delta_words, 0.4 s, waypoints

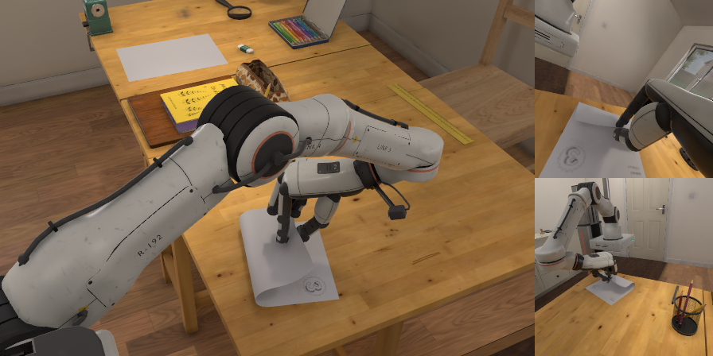R 28 796 782, -42 91 -5, -91 -41 11, 0, tips 21 42 176, 26 61 174, 9 64 89, -14 61 80, -31 59 72. Camera 864, 0 64 77, 100 0 0

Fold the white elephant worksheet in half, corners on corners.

R right 18 down 8 away 2 tipaway 1 tipright 8t501509498i500498499m500500501r500500500l501500501
